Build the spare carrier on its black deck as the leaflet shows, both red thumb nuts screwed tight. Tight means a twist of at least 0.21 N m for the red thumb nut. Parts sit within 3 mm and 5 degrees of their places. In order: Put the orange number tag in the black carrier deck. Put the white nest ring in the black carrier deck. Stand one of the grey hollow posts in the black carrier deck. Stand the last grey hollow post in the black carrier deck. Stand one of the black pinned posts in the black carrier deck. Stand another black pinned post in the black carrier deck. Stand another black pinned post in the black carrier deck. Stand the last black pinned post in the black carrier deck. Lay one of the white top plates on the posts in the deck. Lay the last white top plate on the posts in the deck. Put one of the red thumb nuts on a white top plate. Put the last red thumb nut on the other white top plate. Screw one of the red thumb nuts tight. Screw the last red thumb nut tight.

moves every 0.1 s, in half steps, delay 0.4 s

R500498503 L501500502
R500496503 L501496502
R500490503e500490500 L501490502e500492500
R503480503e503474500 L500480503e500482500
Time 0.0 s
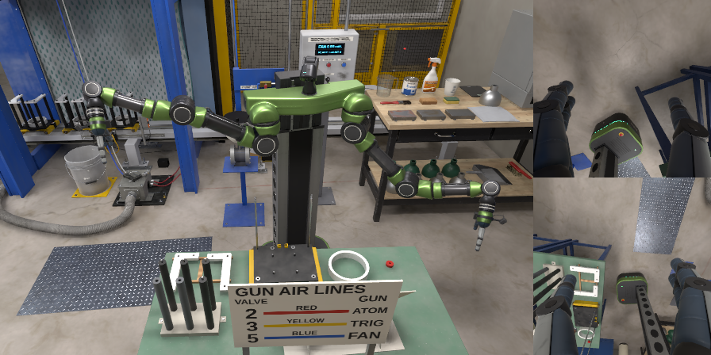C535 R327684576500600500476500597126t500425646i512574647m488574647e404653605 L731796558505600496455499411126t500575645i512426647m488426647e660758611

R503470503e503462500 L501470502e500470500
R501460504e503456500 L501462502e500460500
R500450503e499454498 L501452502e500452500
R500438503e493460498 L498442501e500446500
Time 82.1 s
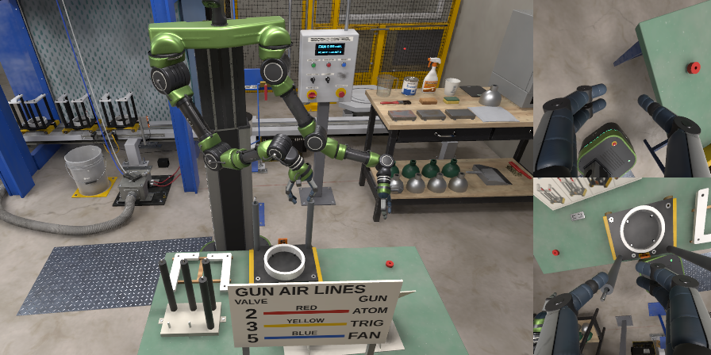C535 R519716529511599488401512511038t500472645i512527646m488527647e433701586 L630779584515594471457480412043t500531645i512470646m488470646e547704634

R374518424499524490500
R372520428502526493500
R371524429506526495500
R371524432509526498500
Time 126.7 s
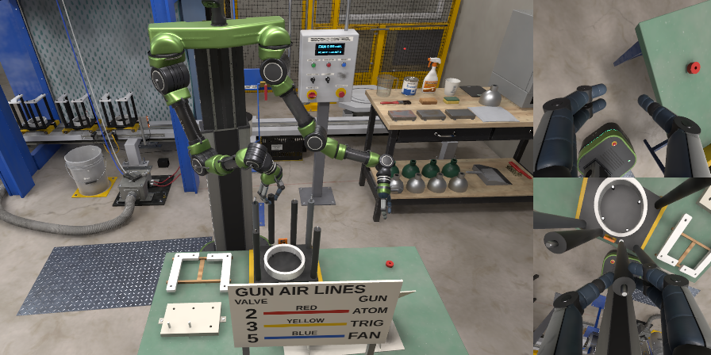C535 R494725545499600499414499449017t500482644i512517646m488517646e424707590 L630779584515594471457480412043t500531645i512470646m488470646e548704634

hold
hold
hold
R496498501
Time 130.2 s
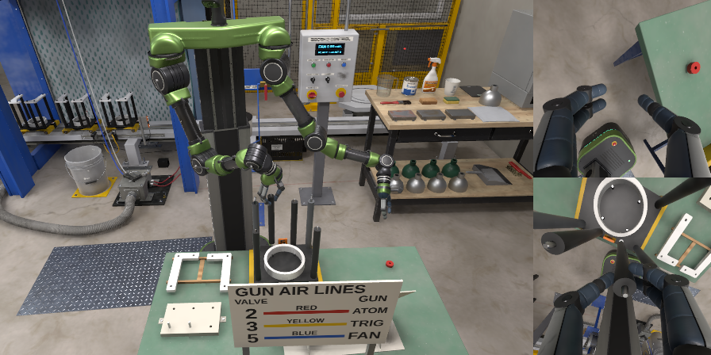C535 R494725545498600500414498449017t500483644i512517646m488518647e423707590 L630779584515594471457480412043t500531645i512470646m488470646e548704634

hold
hold
R497500500
R499504496
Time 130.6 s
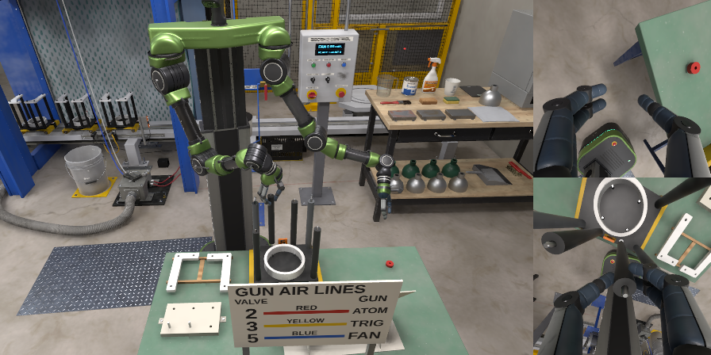C535 R494725545498600500414498449017t500483644i512517646m488518647e423707590 L630779584515594471457480412043t500531645i512470646m488470646e548704634

R500508494
R500508494
R499508496
R499510496
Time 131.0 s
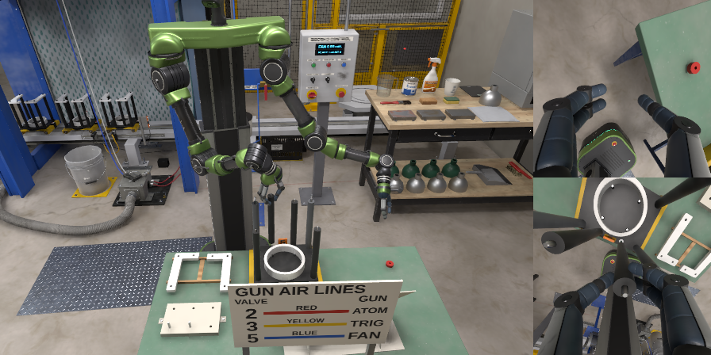C535 R494726545498600500414498448017t500483644i512517646m488517646e423707590 L630779584515594471457480412043t500531645i512470646m488470646e548704634

R497512497
R497516500
R498516501
R500518503
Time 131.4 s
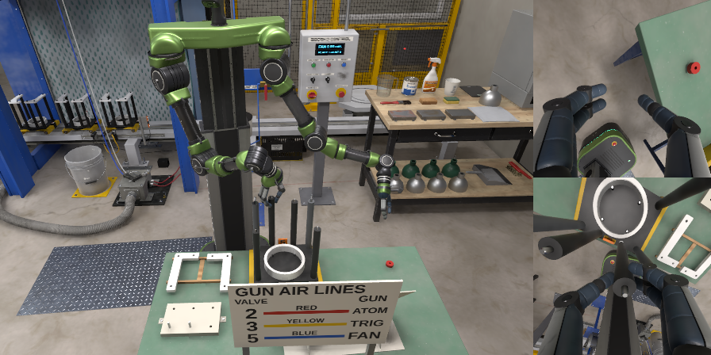C535 R495727544498600500414498449017t500483644i512517646m488517646e424707590 L630779584515594471457480412043t500531645i512470646m488470646e548704634

R501518502498500501500
R503522503500500503500
hold
hold
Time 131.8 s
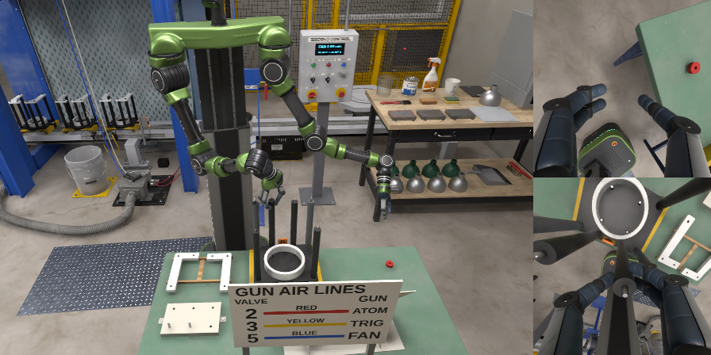C535 R495730543499600500414499449017t500483644i512517646m488517646e423707590 L630779584515594471457480412043t500531645i512470646m488470646e548704634

hold
R494520502
hold
hold
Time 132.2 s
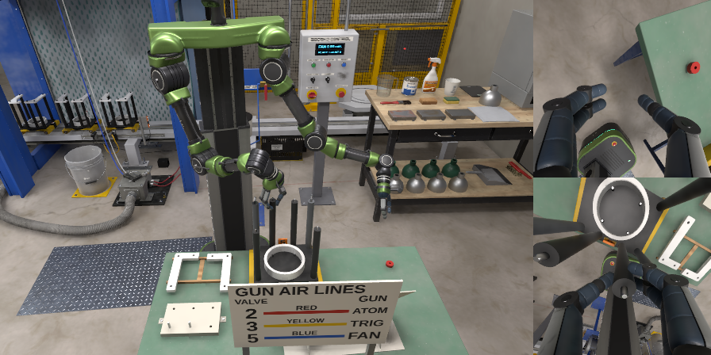C535 R496730543498600499414498449017t500482644i512516646m488517646e424706590 L630779585515594471457480412043t500531645i512470646m488470646e548703633

R494500505
R494482505
R492470509
R489466515
R489472515
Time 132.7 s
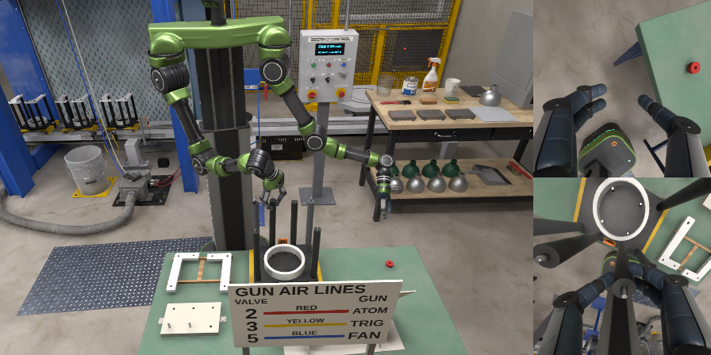C535 R496730543498600499414498449017t500482644i512516646m488517646e424706590 L630779584515594471457480412043t500531645i512470646m488470646e548704633

hold
hold
hold
hold
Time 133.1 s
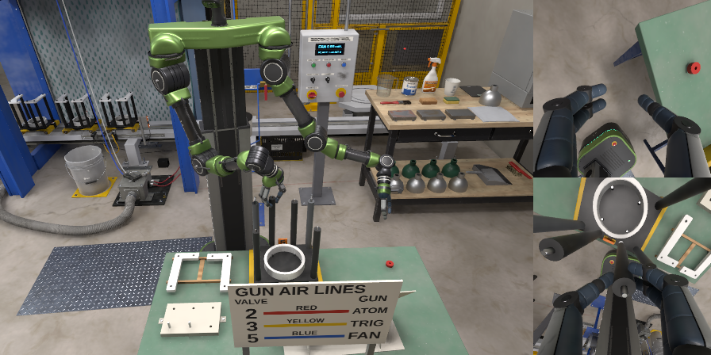C535 R495726545497600499414497449017t500482644i512516646m488517646e424707590 L630779584515595471457480412043t500531645i512470646m488470646e548704634

hold
hold
hold
hold
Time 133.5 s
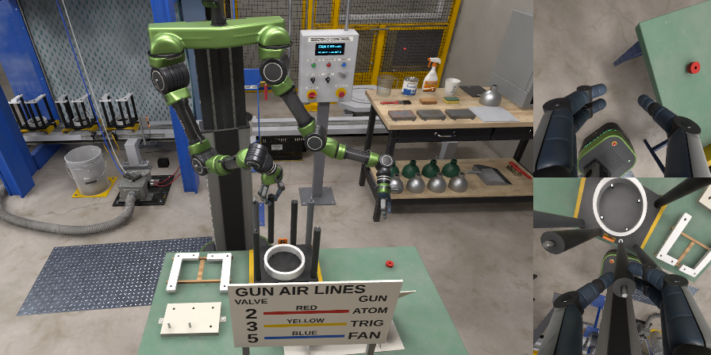C535 R495726545497600499414497449017t500482644i512516646m488517646e424707590 L630779584515594471457480412043t500531645i512470646m488470646e548704634

R500500500
R500502497
R502504493
R502506493
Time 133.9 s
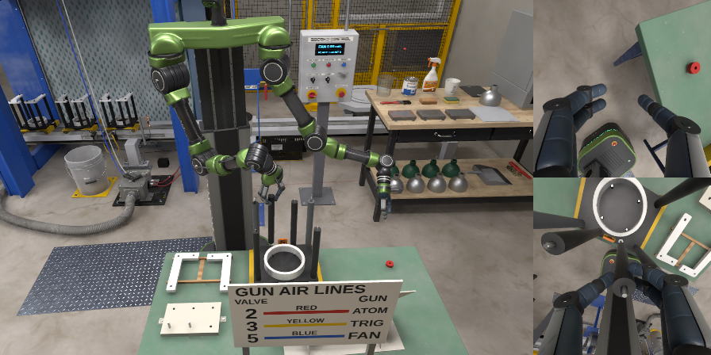C535 R495726545497600499414497449017t500482644i512516646m488517646e424707590 L630779584515594471457480412043t500531645i512470646m488470646e548704634

R502506493
R500506494
R500504494
R500506494
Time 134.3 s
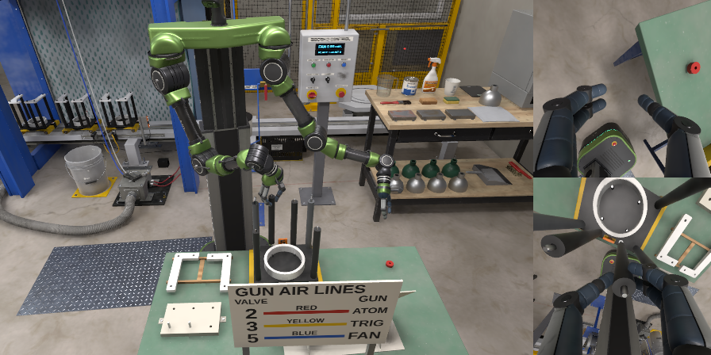C535 R495726544497600500414497449017t500482644i512516646m488517646e424706590 L630779584515594471457480412043t500531645i512470646m488470646e548704634

R502510496
R500514500
R498516501
R495518504
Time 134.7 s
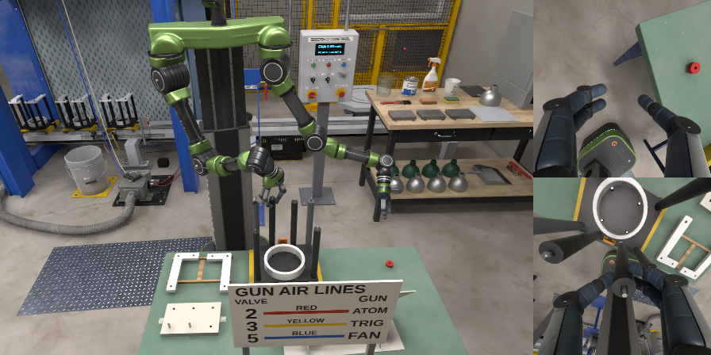C535 R496728543497600500414497449017t500482644i512516646m488517646e425706589 L630779584515594471457480412043t500531645i512470646m488470646e548704634

R494516508497500500500
R492516509496500498500
hold
hold
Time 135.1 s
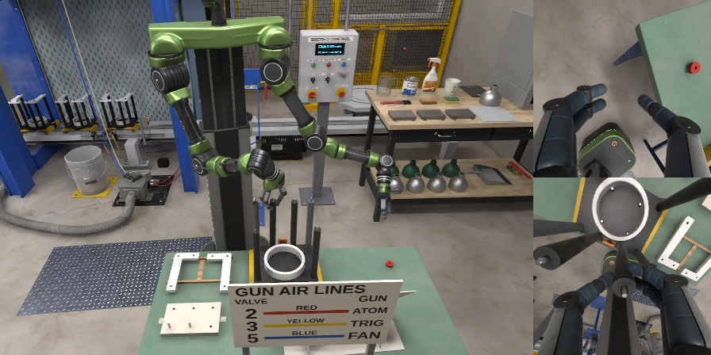C535 R496731543497600499414497449017t500482644i512516646m488517646e424706589 L630779584515594471457480412043t500531645i512470646m488470646e548704634

R497500503
hold
hold
Rt500506498i500496498m500495498
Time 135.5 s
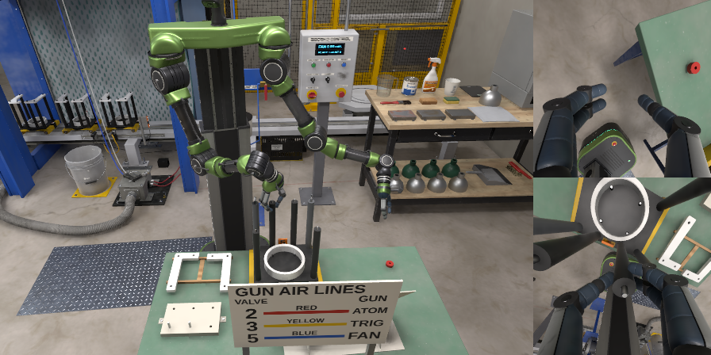C535 R495733543498600498414497449017t500482644i512516646m488517646e423707591 L630779584515594471457480412043t500531645i512470646m488470646e548704634

Rt500499500i500499500m500499500
Rt500498500i500501500m500501500
Rt500497500i500503500m500503500
Rt500497500i500504500m500504500
Rt500493500i500509500m500508500
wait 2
R497472503t500498500i500503500
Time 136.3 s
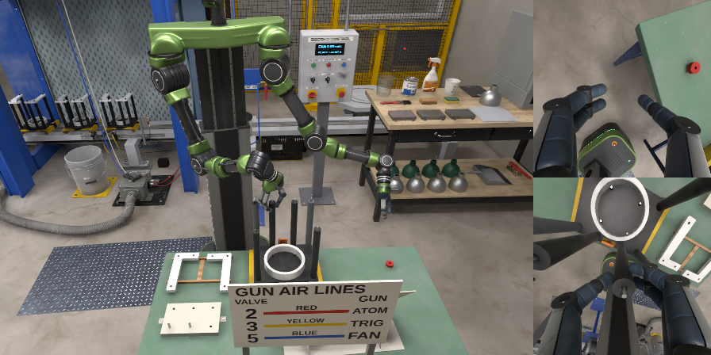C535 R495733543498600498414497449024t500479645i512519646m488520646e423707591 L630779584515594471457480412043t500531645i512470646m488470646e548704634

R497448500t500492501i500508500m500508500
R490432485497504497500
R481436466493506495500
R466456439488512489500
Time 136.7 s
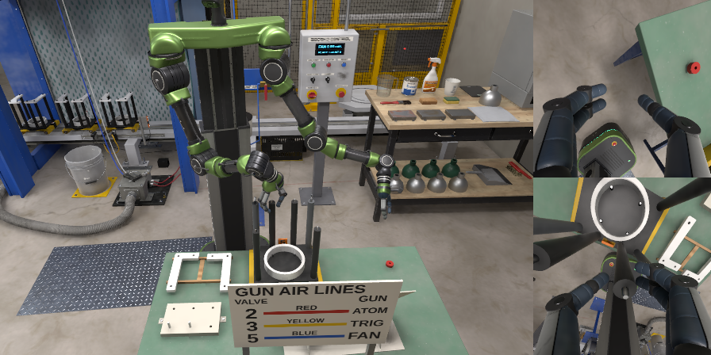C535 R495732544498600498414497449036t500473645i512526646m488527646e423707591 L630779584515594471457480412043t500531645i512470646m488470646e548704634

R454480416481516484500
R438506403475518480500
R425528403471520478500
R417554421471522478500
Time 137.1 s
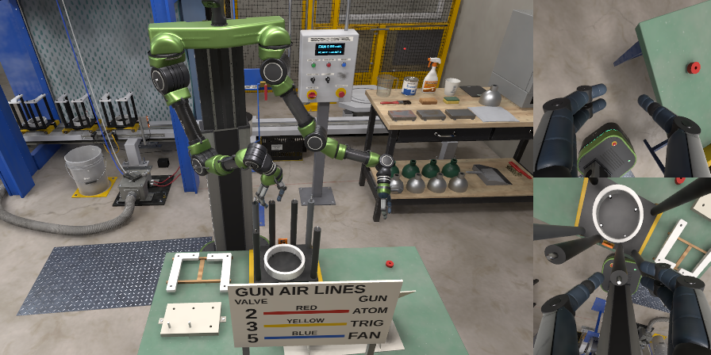C535 R493722539500600495413498451051t500465646i512533646m488534646e424706588 L630779584515594471457480412043t500531645i512470646m488470646e548704634

R414578442476522481500
R415596468481522484500
R416608488484522487500
R419614501487522490500
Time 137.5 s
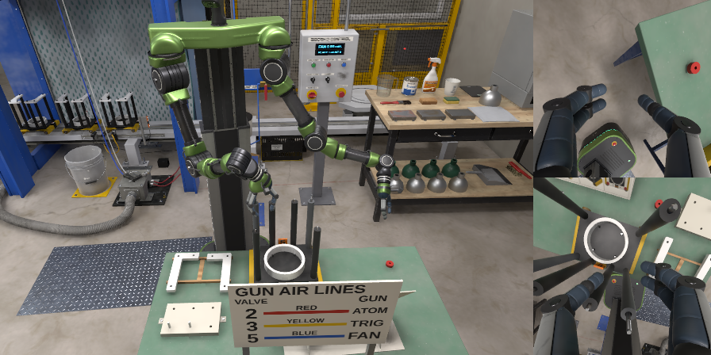C535 R483726523511597480408502461051t500465646i512534646m488534646e414709590 L630779584515594471457480412043t500531645i512470646m488470646e548704634

R421616510489522493500
R424618513492520497500
R425618514494522500500
R426620516500522506500
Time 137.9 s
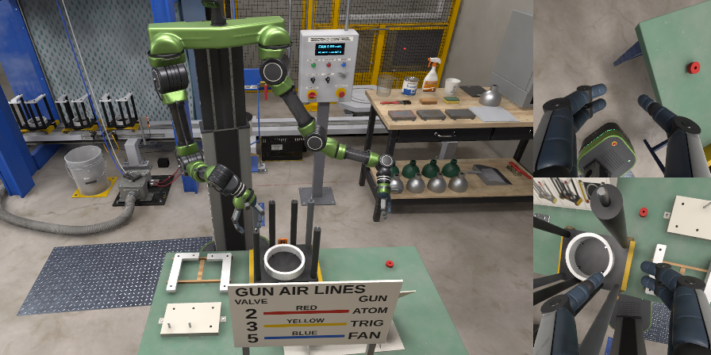C535 R470742518516594470404507473051t500465646i512534646m488534646e402715603 L630779584515594471457480412043t500531645i512470646m488470646e548704634

R429618519503522510500
R433616518505520512500
R439608518505518512500
R449590517502516509500
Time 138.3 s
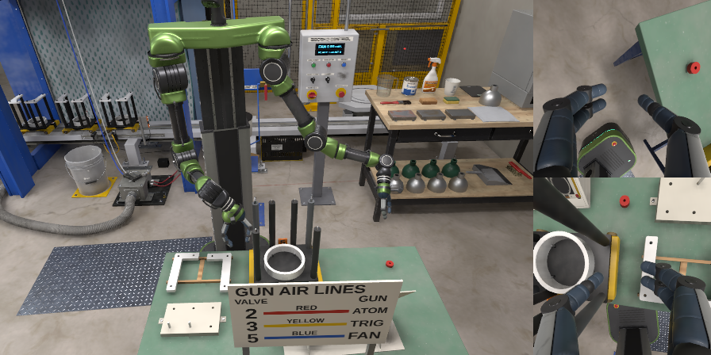C535 R458762520512593465401507484051t500465646i512534646m488534646e395717614 L630779584515594471457480412043t500531645i512470646m488470646e548704633

R461566513500514506500
R475538508
R487518506
hold
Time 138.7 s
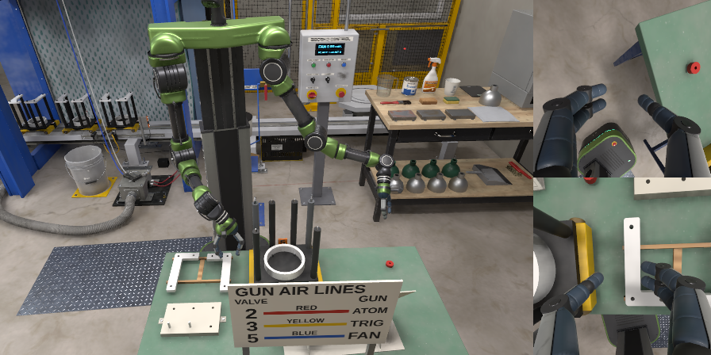C535 R448780522503594467400501495051t500465646i512534646m488534646e393717618 L630779584515594471457480412043t500531645i512470646m488470646e548704633

hold
hold
hold
hold
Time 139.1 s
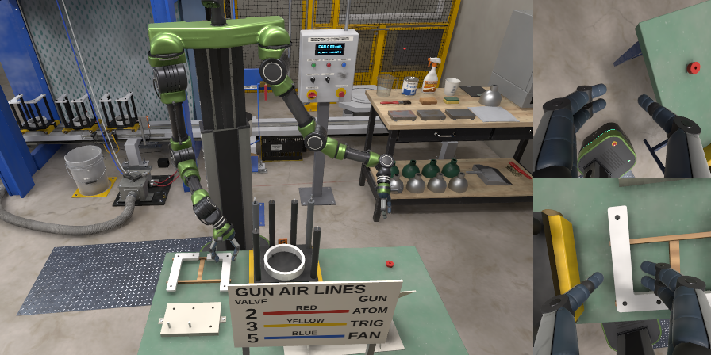C535 R445785523500594466400500499051t500465646i512534646m488534646e393717620 L630779584515594471457480412043t500531645i512470646m488470646e548703633

R500516500
R500536500498500501500
R500554500
R498562501
R498558501499500498500
R497548503
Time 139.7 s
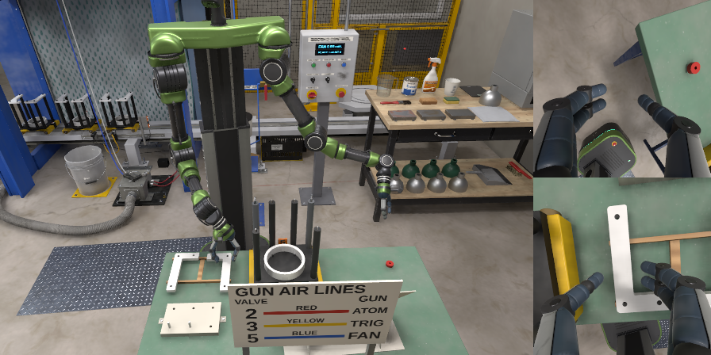C535 R445788523500594466400500499051t500465646i512534646m488534646e393717619 L630779584515594471457480412043t500531645i512470646m488470646e548704633

R498530501
hold
hold
hold
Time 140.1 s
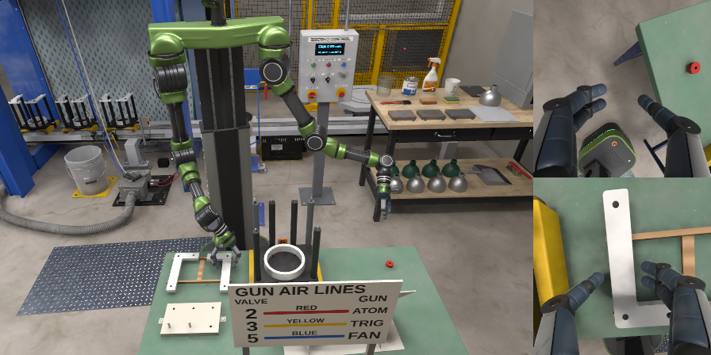C535 R445797523500594466400500499051t500465646i512534646m488534646e394717617 L630779584515594471457480412043t500531645i512470646m488470646e548704633

hold
Rt500504500i500496500m500496500
Rt500512500i500488500m500488500
Rt500512500
Rt500505499i500497500m500496500
Rt500507498i500495499m500495499
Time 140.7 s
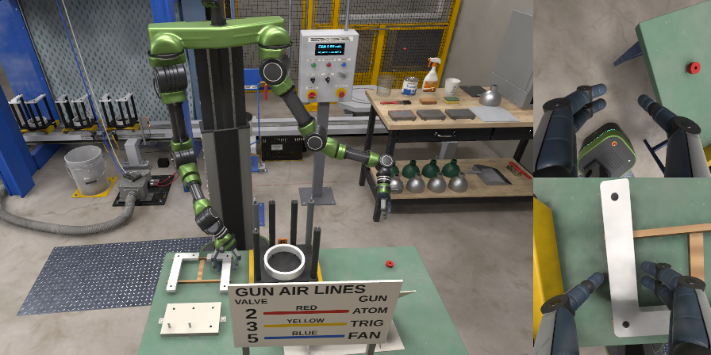C535 R445799523500594466400500499051t500465646i512533646m488534646e394717616 L630779584515594471457480412043t500531645i512470646m488470646e548704633

Rt500518493i500487496m500487496
Rt500528487i500478492m500478492
Rt500528487i500477492m500477492
Rt500528487i500476491m500476491
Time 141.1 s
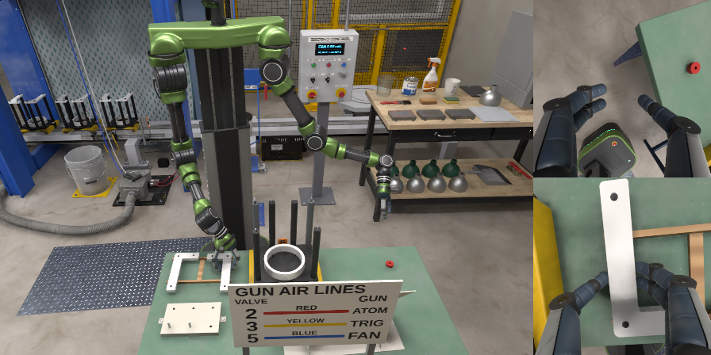C535 R445799523500594466400500499033t500475645i512525646m488525647e394717616 L630779584515594471457480412043t500531645i512470646m488470646e548704633

Rt500527488
hold
hold
R500474500
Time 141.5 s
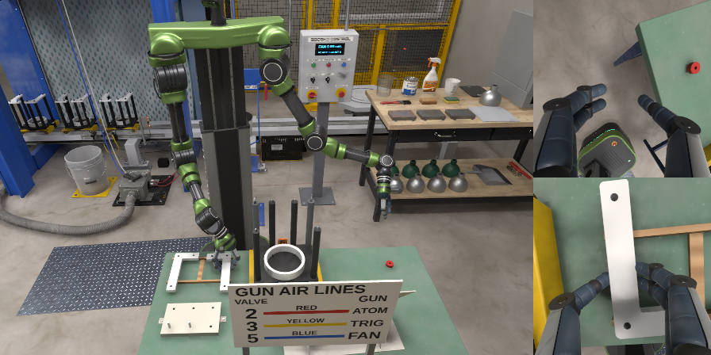C535 R445799523500594466400500499029t500478644i512524646m488524646e394717616 L630779584515594471457480412043t500531645i512470646m488470646e548704633

R504446499
R512410495
R518384493
R522366489
R526360488
R528358487
R531356487
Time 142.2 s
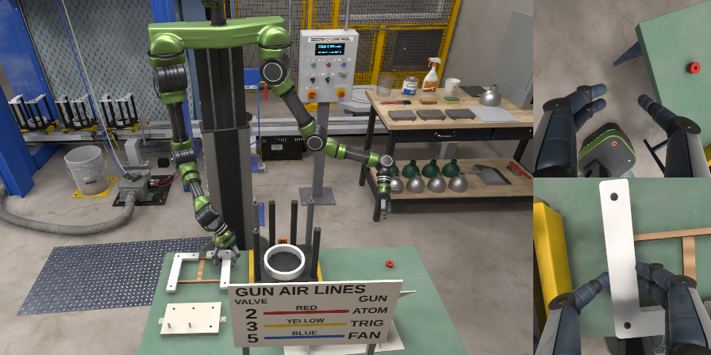C535 R446790523500594465400500499029t500478644i512524646m488524646e393717618 L630779584515594471457480412043t500531645i512470646m488470646e548704633

R531356487
R535358489
R538358489501498502500
R543360489
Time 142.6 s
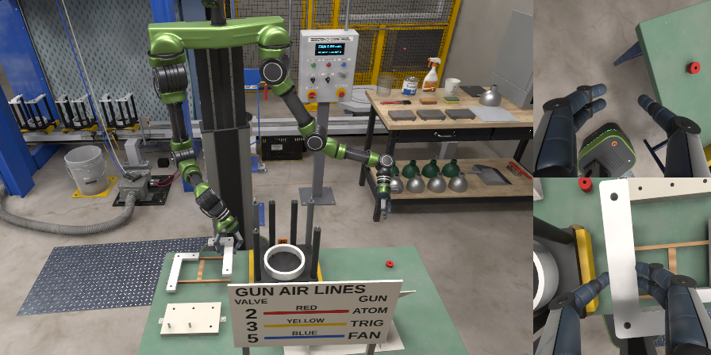C535 R451767521500594465400500499029t500478644i512524646m488524646e394717616 L630779584515594471457480412043t500531645i512470646m488470646e548703633

R552362490
R559366492
R573376496
R587388500
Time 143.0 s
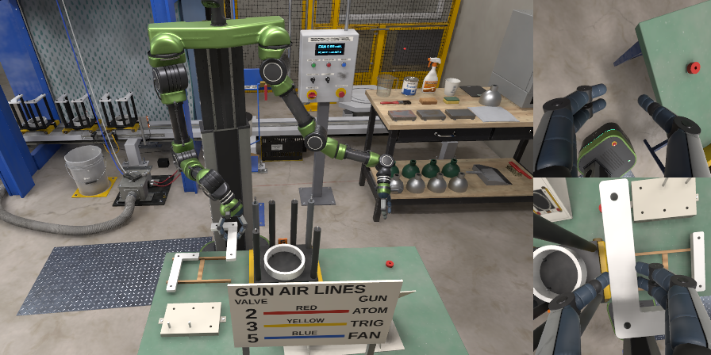C535 R457744518500594465400500498029t500478644i512524646m488524646e399716608 L630779584515594471457480412043t500531645i512470646m488470646e548704633

R606408507
R621430512
R632452519t500526489i500475491m500475491
R637468525
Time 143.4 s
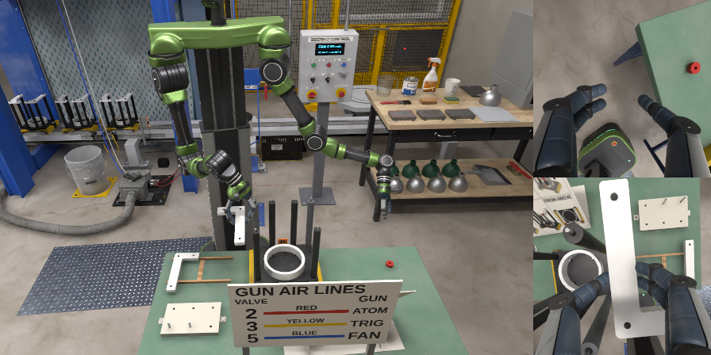C535 R468723517500594466400499498029t500478644i512524646m488524646e409712596 L630779584515594471457480412043t500531645i512470646m488470646e548704633

R639482531500498497500
R641490532
R641500532
R639504533
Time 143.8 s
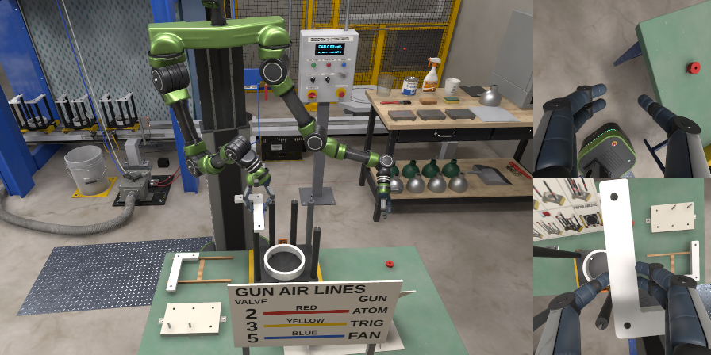C535 R488712518499594466400499498029t500478644i512524646m488524646e423707589 L630779584515594471457480412043t500531645i512470646m488470646e548704634

R636508533
R627508531
R600512525
R568514518
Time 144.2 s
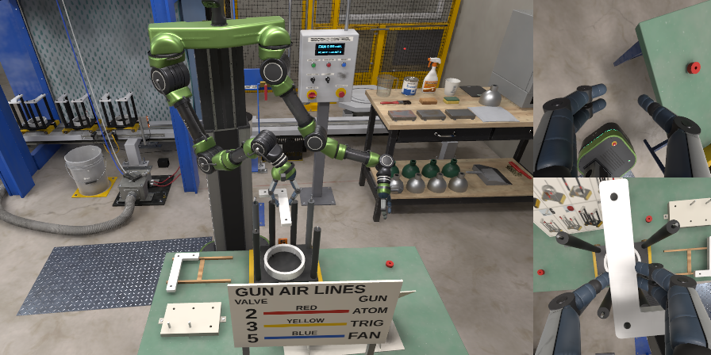C535 R512711523500594467400499498029t500478644i512524646m488524646e436700587 L630779584515594471457480412043t500531645i512470646m488470646e548704634

R535510510499498498500
R512504505
hold
R497500503
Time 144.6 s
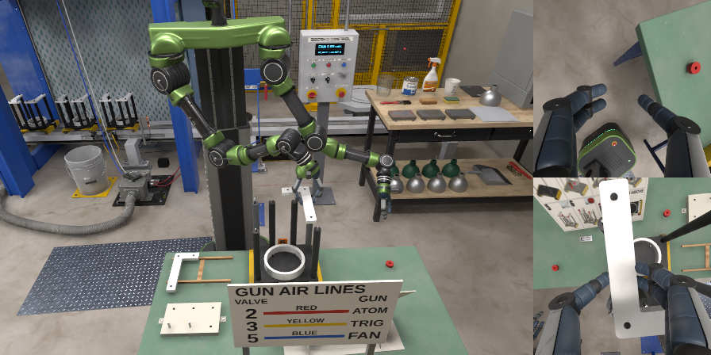C535 R532713528500594466400499497029t500478644i512524646m488524646e446694588 L630779584515594471457480412043t500531645i512470646m488470646e547704634

hold
hold
hold
hold
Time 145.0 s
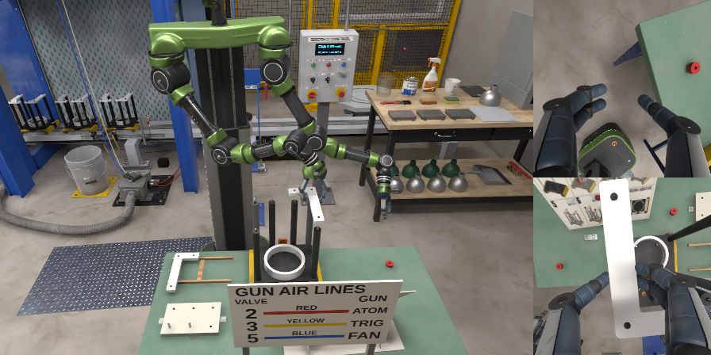C535 R535714528501594466400500497029t500478644i512524646m488524646e447693588 L630779584515594471457480412043t500531645i512470646m488470646e547704634

hold
R497502500500502503500
R497508500498504504500
R500512500498504504500
R498516501
R498516501
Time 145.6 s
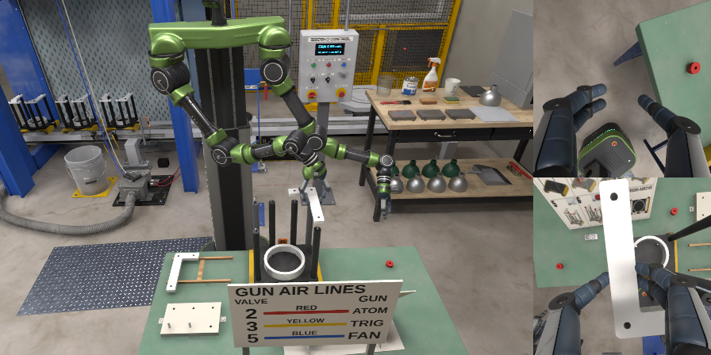C535 R535714528501594466400499497029t500478644i512524646m488524646e447693588 L630779584515594471457480412043t500531645i512470646m488470646e547704634

R497518503
R497518503
R497516503
R497510503t500525490i500475490m500475490
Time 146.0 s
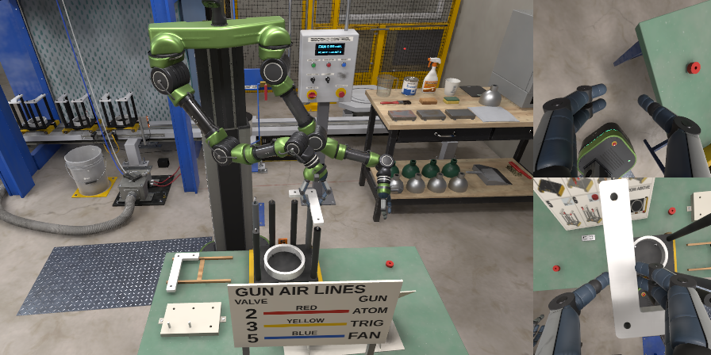C535 R535717528498594466400497499029t500478644i512524646m488524646e447693588 L630779584515594471457480412043t500531645i512470646m488470646e548704634

hold
hold
hold
hold
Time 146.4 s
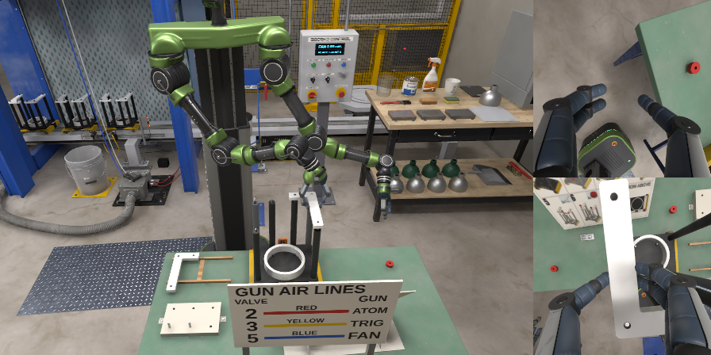C535 R535720528498594465400498499029t500478644i512524646m488524646e447693589 L630779584515594471457480412043t500531645i512470646m488470646e547704634

R497498500
R497502500
R497508500
R497514503
R496520501
R497522503
R497516500
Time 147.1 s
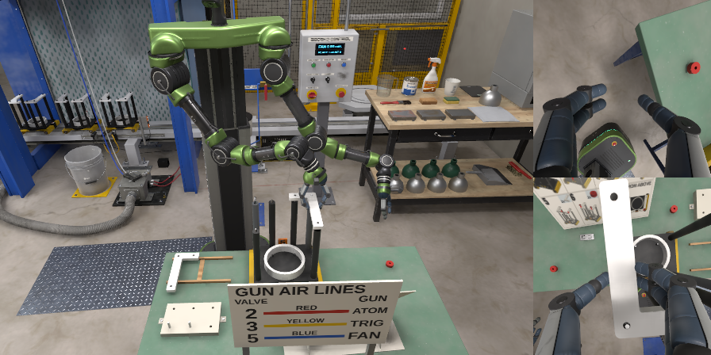C535 R535721528498594466400498499029t500477644i512524646m488524646e446694589 L630779584515594471457480412043t500531645i512470646m488470646e548704634

hold
hold
hold
R497498500
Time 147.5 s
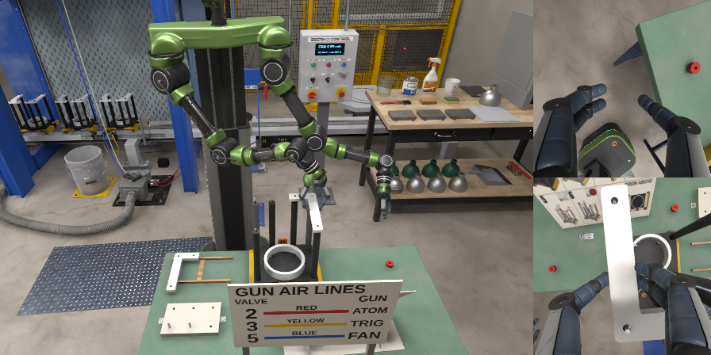C535 R535723528499594465400498499029t500477644i512524646m488524645e446694589 L630779584515594471457480412043t500531645i512470646m488470646e548704634

R496482501
R497464500
R497448500
R497448503498498501500
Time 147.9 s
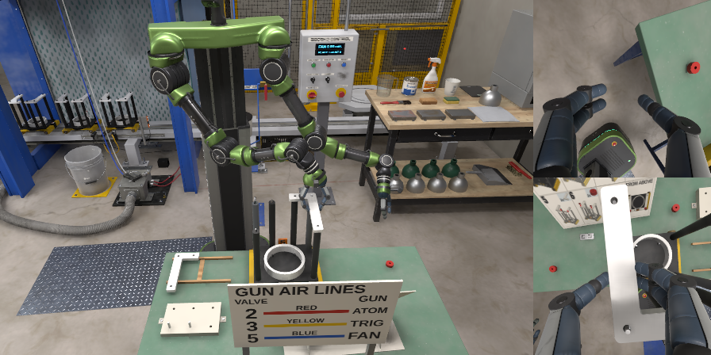C535 R535723528499594465400498498029t500477644i512524646m488524645e446694589 L630779584515594471457480412043t500531645i512470646m488470646e548704633

R497458503
R498474501500498500500
hold
R498494501
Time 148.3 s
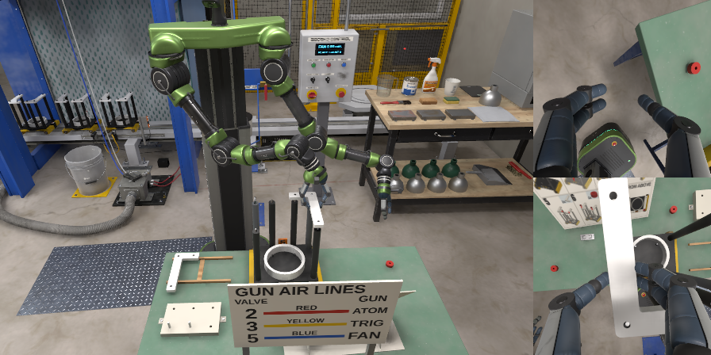C535 R535717528498594466400497498029t500477644i512524645m488524646e447693588 L630779584515594471457480412043t500531645i512470646m488470646e547704634

hold
hold
hold
hold
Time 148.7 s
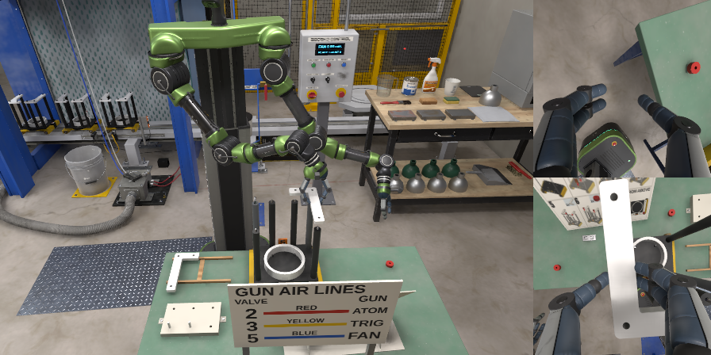C535 R535714528498594466400497497029t500477644i512524646m488524646e448692588 L630779584515594471457480412043t500531645i512470646m488470646e548704634

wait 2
R494502502499500498500
R494508502499500496500
R493514504
R494516502
R496518501
R497520503
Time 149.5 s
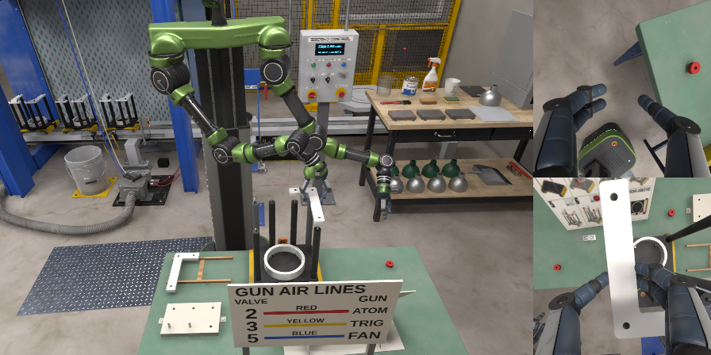C535 R535715528499594465400498497029t500477644i512524646m488524646e448693588 L630779584515594471457480412043t500531645i512470646m488470646e547704634

R497518503
R497516503
hold
R497504503
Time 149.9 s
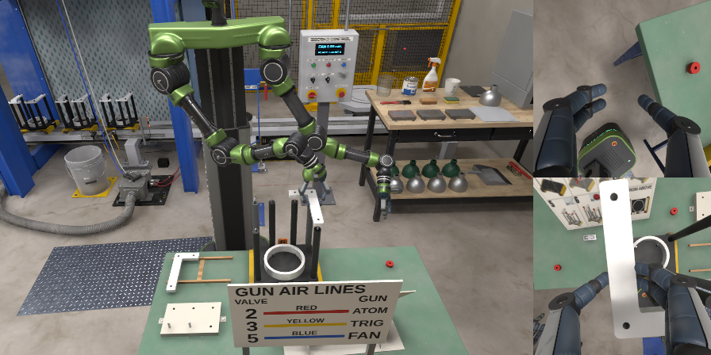C535 R535718528500594465400499497029t500477644i512524646m488524646e446694588 L630779584515594471457480412043t500531645i512470646m488470646e547704634

hold
hold
hold
hold
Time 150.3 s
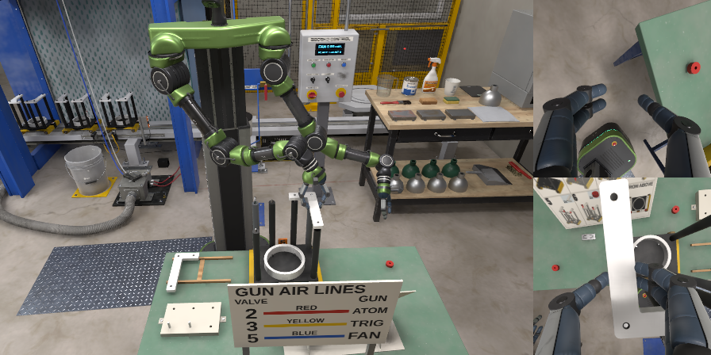C535 R535720528500594465400499497029t500477644i512524646m488524646e446694589 L630779584515594471457480412043t500531645i512470646m488470646e548704634

R498502501
R498508501
R497516503
R496520501
R496522501
hold
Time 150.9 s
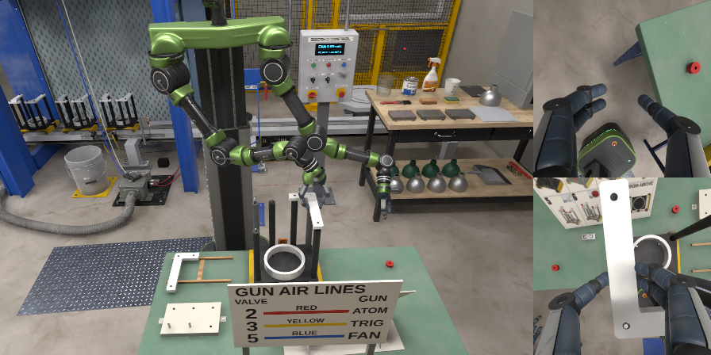C535 R535721528500594465400499497029t500477644i512524646m488524646e446694589 L630779584515594471457480412043t500531645i512470646m488470646e548704634

R497508503
hold
hold
Rt500520493i500481493m500481493
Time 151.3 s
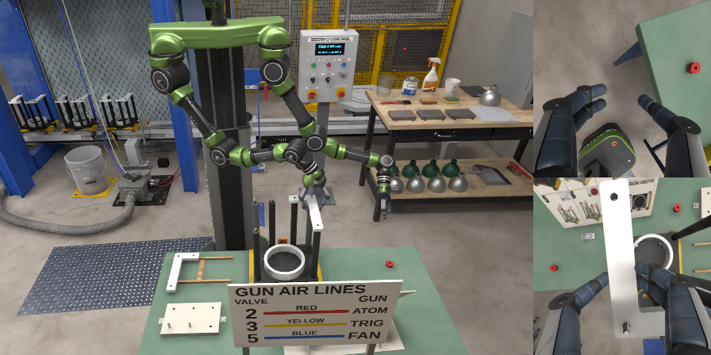C535 R535725528500594465400499497029t500477644i512524646m488524646e445695589 L630779584515594471457480412043t500531645i512470646m488470646e547704634

R498498501t500507498i500493498m500493498
Rt500499500i500501500m500501500
Rt500498500i500502500m500502500
Rt500497500i500503500m500503500
Rt500496500i500504500m500504500
Rt500492500i500508500m500508500
